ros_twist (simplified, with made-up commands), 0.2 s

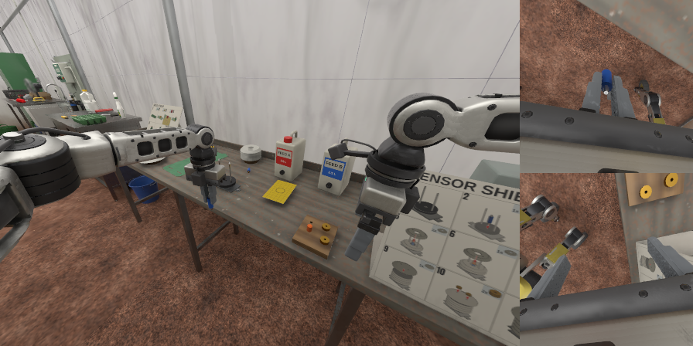R 382 -167 204, 5 7 -100, 87 -50 0, 110. L 574 198 113, 0 0 -100, -26 -97 0, 15. Base. Camera 130 7 459, 88 5 -48, 6 -100 0

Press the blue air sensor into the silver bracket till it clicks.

right_twist: {linear: {x: -0.001, y: -0.002, z: 0.001}, angular: {x: 0.00, y: 0.00, z: 0.00}}
right_gripper: {position: 0.110}
left_twist: {linear: {x: -0.001, y: -0.008, z: 0.000}, angular: {x: 0.00, y: 0.00, z: 0.00}}
left_gripper: {position: 0.000}
cmd_vel: {linear: {x: 0.000, y: 0.000}, angular: {z: 0.00}}
